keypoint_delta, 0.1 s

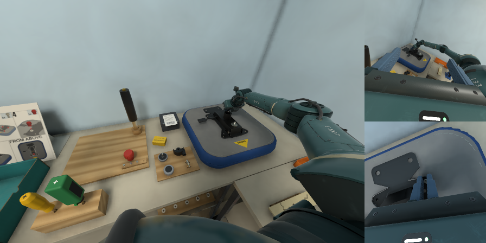R 300 456 689, -8 81 58, 99 -1 15, 10. L -317 38 166, 82 7 57, 57 -15 -80, 110. Base. Head -21 39. Camera 569, 0 63 78, 100 0 0

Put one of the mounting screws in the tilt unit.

R500501500509500502491500499 L500500501 B500500500
